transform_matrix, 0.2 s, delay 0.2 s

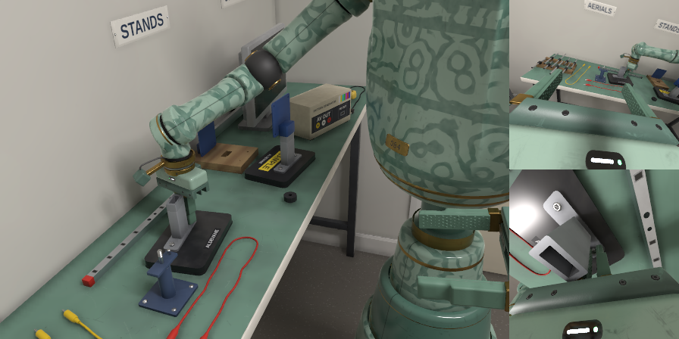R 497 -234 35, 0 0 -100, 47 -88 0, 10. L 343 292 257, 74 -67 -12, -67 -74 -2, 110. Base. Camera 645 570 567, -32 -82 -47, -92 39 -7
right matrix: 0.882 0.472 -0.002 0.497 0.472 -0.882 -0.001 -0.234 -0.002 0.001 -1.000 0.035; gripper: 0.010
left matrix: 0.078 -0.672 0.737 0.343 -0.096 -0.740 -0.665 0.292 0.992 -0.019 -0.122 0.257; gripper: 0.110
base: 0.000 0.000 0.000

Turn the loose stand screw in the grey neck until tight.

right matrix: 0.829 0.559 -0.002 0.497 0.559 -0.829 -0.002 -0.234 -0.003 0.001 -1.000 0.035; gripper: 0.024
left matrix: 0.077 -0.672 0.737 0.343 -0.096 -0.740 -0.665 0.292 0.992 -0.019 -0.122 0.257
